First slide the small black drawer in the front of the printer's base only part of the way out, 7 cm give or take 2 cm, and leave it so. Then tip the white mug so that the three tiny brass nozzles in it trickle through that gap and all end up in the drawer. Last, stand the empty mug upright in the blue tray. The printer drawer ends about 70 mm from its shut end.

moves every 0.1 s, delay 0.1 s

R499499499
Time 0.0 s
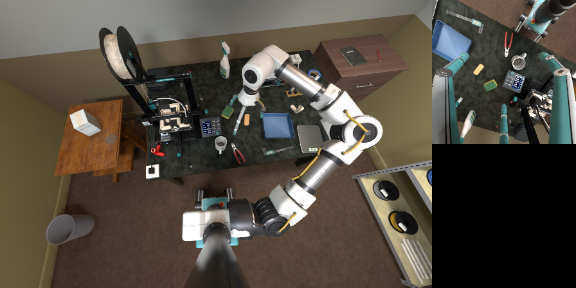C569 R532666349500600500400500494175t500404700i583548700m417548700e604607299

R495497498t500506500i495497500m505497500
R488493497t500512500i490494500m510494500
R486492496t500512500i490494500m510494500
Rt500511500i491495500m509495500
R494497498t500511500i490495500m510495500
Rt500511500i491495500m509495500
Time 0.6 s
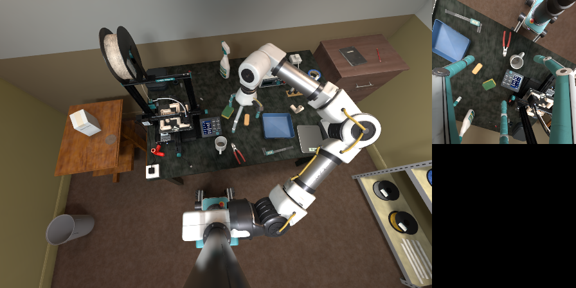C569 R529664348500600500400500494148t500420700i570540700m430540700e602606300

Rt500511500i491495500m509495500
Rt500511500i491494500m509494500
Rt500511500i491494500m509494500
Rt500511500i490494500m510494500
R499498498t500511500i490495500m510495500
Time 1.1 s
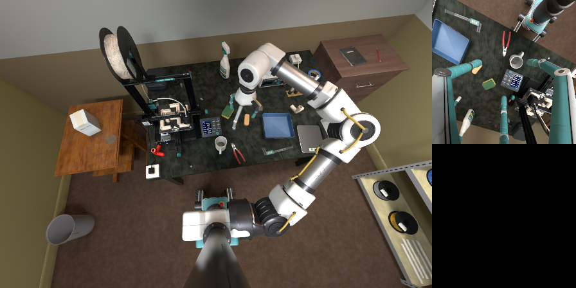C569 R528664348500600500400500494116t500437700i556532700m444532700e602605300

Rt500511500i490495500m510495500
R498498497t500511500i490494500m510494500
R498498498t500512500i490494500m510494500
Rt500512500i490494500m510494500
Rt500512500i490494500m510494500
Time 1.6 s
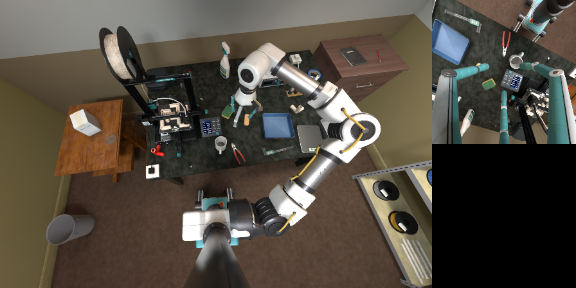C569 R528664348500600500400500494080t500455700i541523700m459523700e602605300

Rt500505500i490494500m510494500
Rt500505500i495497500m505497500
Rt500501500i499500500m501500500 B496500506
Rt500508498i494496498m506496498 B487501518
Rt500502500i498499500m502499500 B476502533
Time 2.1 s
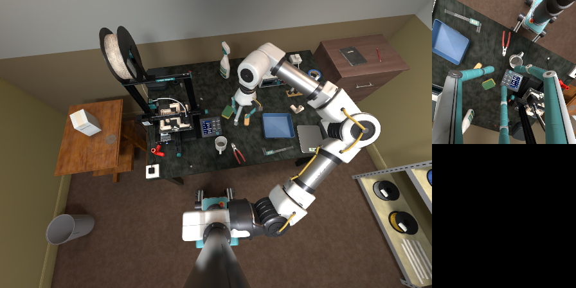C569 R528664348500600500400500494055t500467700i529517700m471517700e602605300

Rt500504499i495497499m505497499 B465502547
R497498497t500498501i501501501m499501501 B457502559
B450501568
B447501573
Rt500499500 B445500575
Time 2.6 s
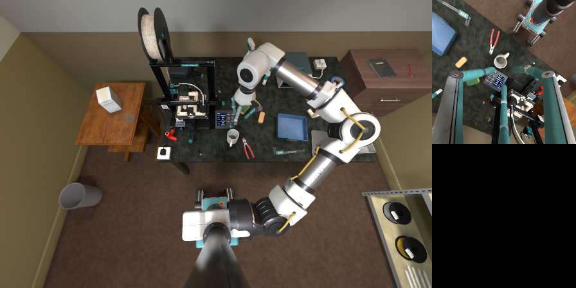C569 R528664348500600500400500494048t500470700i526515700m474515700e602605300

B447501573
B450501568
B457501559
B465501549
B475501535
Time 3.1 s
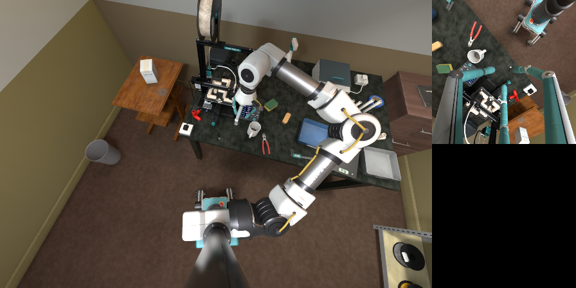C569 R529664348500600500400500494049t500469700i527515700m473515700e603606301

B485501520
hold
hold
hold
hold
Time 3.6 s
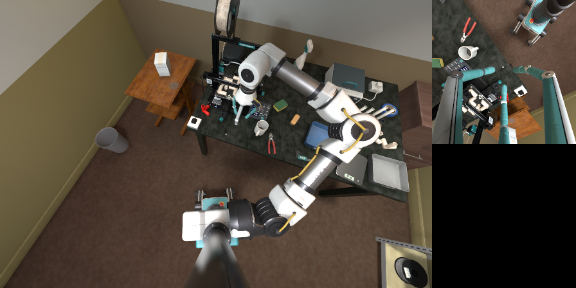C569 R529664348500600500400500494049t500469700i527515700m473515700e603606300

hold
hold
hold
hold
hold
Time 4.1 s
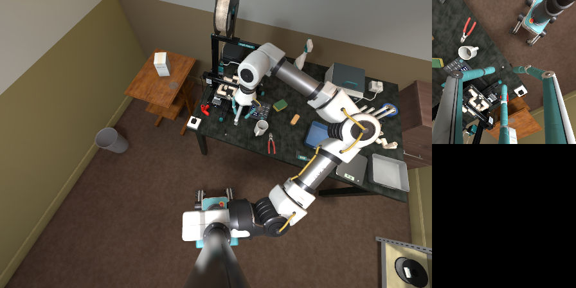C569 R528664348500600500400500494049t500469700i527515700m473515700e602605300

hold
R497501499500499501500
R495503500500496502500
R492507501500493504500
R488511502500490506500e505510503
R484515504500487508500e506513504
R481519504501483511500e508516504
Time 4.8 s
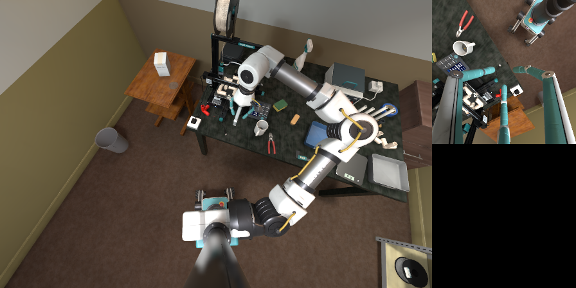C569 R525667349494600499401494484049t500469700i527515700m473515700e603608301

R477522505502480513500e509521506
R474524505503478515500e511523505
R471525506505476517500e510525506
R468526506507474519500e513527504
R466527506509473521500e512530505
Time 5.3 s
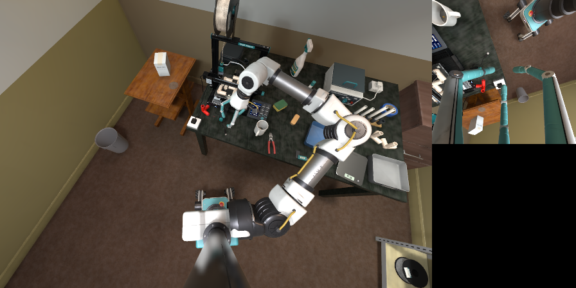C569 R513677351474596499415476454049t500469700i527515700m473516700e606616304

R465526507511473522500e514533504
R464526508514473523500e515536503
R465524508517473524500e515536501
R466523509521475524500e517539499
R469520511524477524500e517538498
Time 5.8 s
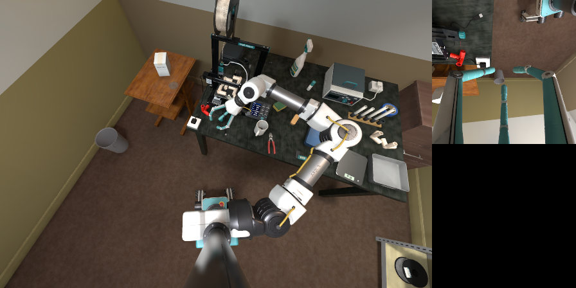C569 R498687355447585500445466423049t500469700i527515700m473516700e610626305

R472518513527480523500e517540495
R477517515529483522500e517540493
R482516517532486520500e518540490
R488516519534490518500e516540489
R494516522536494515500e517539486
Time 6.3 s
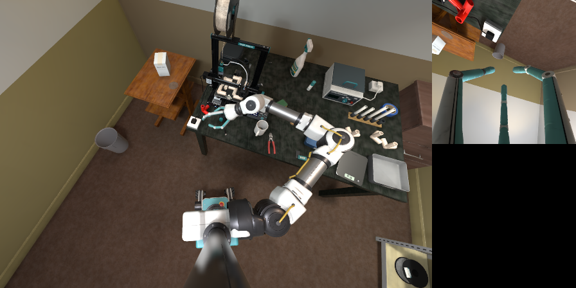C569 R486693362423562511477489403049t500469700i527515700m473516700e616641304

R500516523537498511500e517538484
R508517524537501507500e516536483
R514518524537504503500e516534481
R521521523536507499500e515532480
R527523522534510495500
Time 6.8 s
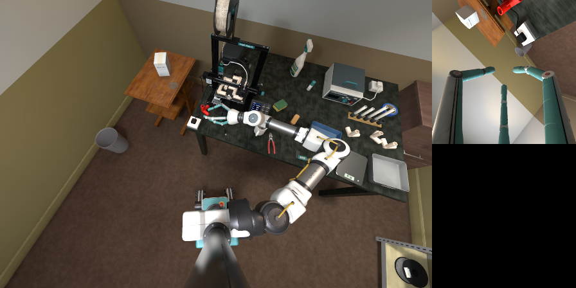C569 R488699374416540536478535409049t500469700i527516700m473516700e621655298

R532525520532512491500
R536525518530512487500e512528478
R538526515527513484500e512525478
R541527512524513482500e511523478
R542527508522513480500e510519479
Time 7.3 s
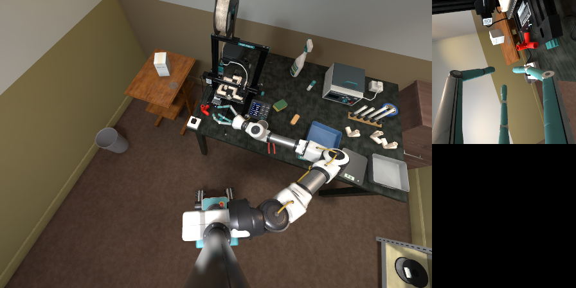C569 R503709384429530564474573437049t500469700i527516700m473516700e626665291

R542526505519512480500e509516480
R540525502516511479500e509513481
R539524500513511480500e507511483
R536521499510510481500e506509485
R532519497508508482500e506507486
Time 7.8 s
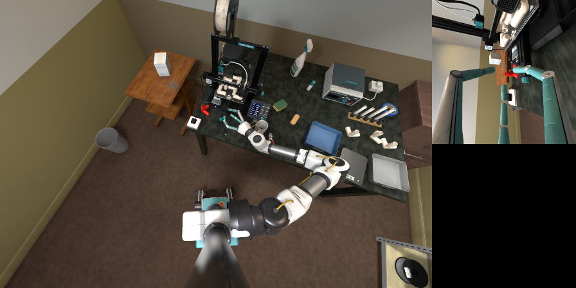C569 R521720387449530581490591460049t500469700i527516700m473516700e630671283

R528516497506507484500e505506488
R523513496505506487500e504504491
R517509496503505490500e503503493
R512506497502503493500
R507503498501502495500
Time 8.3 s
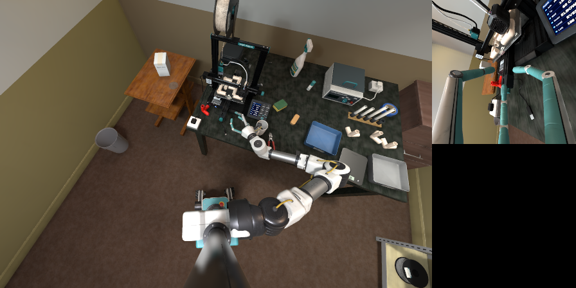C569 R533727386463532587505594467049t500469700i527516700m473516700e632673279

hold
hold
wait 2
R499501502500502500500
R498506505500506500500
R498513509500511499500
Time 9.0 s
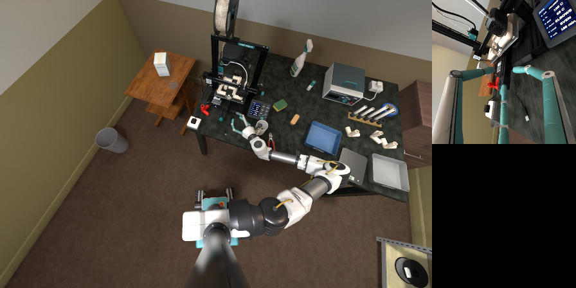C569 R535728387465533588507594468049t500469700i527516700m473516700e632674279

R497519512500515499500
R498524516500519498500
R498527519500522498500
R497529520500523498500
R497529521499524498500
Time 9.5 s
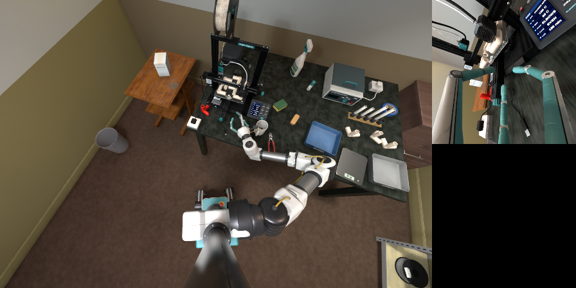C569 R536736393485533593502594466049t500469700i527516700m473516700e623682289

R497530521499524498500
R498529522499524498500
R499524523500519498500
R502516524500514498500
R503508521e481504512
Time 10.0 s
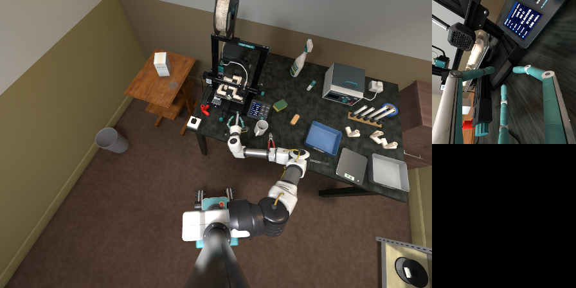C569 R537748402516534593493594466049t500469700i527516700m473516700e605696302

R504504516
R502500510
hold
hold
Rt500503500i497498500m503498500
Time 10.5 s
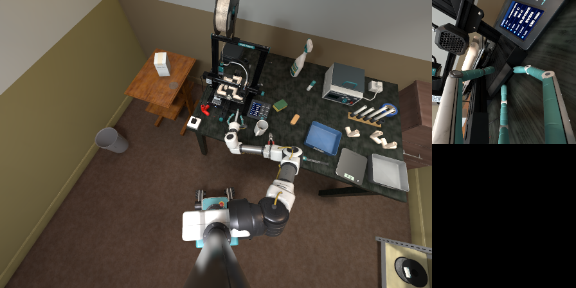C569 R540751409522534591492594467049t500469700i527516700m473516700e600697305

Rt500509500i492495500m508495500
Rt500512500i489494500m511494500
Rt500512500i489494500m511494500
Rt500512500i489493500m511493500
Rt500505498i493495497m507495497
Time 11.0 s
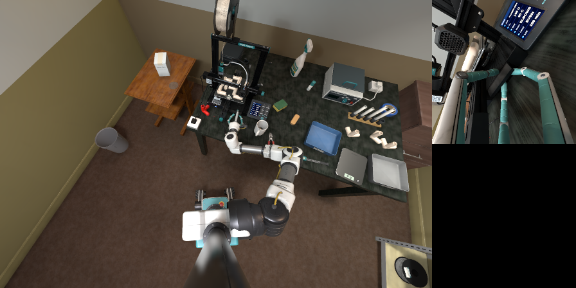C569 R539751409522534591492594467027t500481700i517511700m483511700e600697305

Rt500506497i491493496m509493496
Rt500509497i489492495m511492495
R499498499i490492497
hold
hold
hold
